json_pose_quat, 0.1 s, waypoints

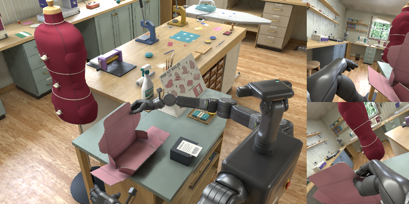R 700 7 1041, 6 93 -36, 100 -5 2, 0, tips 22 50 119, 23 60 125, 4 61 124, -12 62 122, -27 64 109. L 485 355 916, 67 -50 -55, -72 -60 -34, 96, tips 15 8 124, 21 -102 125, 4 -105 125, -12 -105 122, -28 -103 103. Base. Camera -193 717 1920, 58 -57 -58, -71 -70 -2
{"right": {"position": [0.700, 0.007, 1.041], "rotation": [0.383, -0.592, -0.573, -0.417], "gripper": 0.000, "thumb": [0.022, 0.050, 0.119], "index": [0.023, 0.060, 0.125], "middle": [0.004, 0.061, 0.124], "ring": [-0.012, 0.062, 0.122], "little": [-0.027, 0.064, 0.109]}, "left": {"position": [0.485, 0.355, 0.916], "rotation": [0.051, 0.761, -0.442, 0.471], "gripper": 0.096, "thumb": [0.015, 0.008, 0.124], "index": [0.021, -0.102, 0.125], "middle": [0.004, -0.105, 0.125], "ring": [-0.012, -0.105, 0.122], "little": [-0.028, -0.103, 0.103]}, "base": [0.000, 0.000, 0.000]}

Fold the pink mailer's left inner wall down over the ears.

{"right": {"position": [0.699, 0.009, 1.028], "rotation": [0.389, -0.599, -0.572, -0.403], "thumb": [0.019, 0.069, 0.108], "index": [0.020, 0.042, 0.117], "middle": [0.005, 0.054, 0.121], "ring": [-0.012, 0.057, 0.120], "little": [-0.027, 0.064, 0.108]}, "left": {"position": [0.498, 0.339, 0.878], "rotation": [0.122, 0.744, -0.392, 0.527], "gripper": 0.080, "thumb": [0.015, 0.001, 0.124], "index": [0.021, -0.093, 0.126], "middle": [0.004, -0.093, 0.125], "ring": [-0.012, -0.093, 0.122], "little": [-0.028, -0.096, 0.107]}}
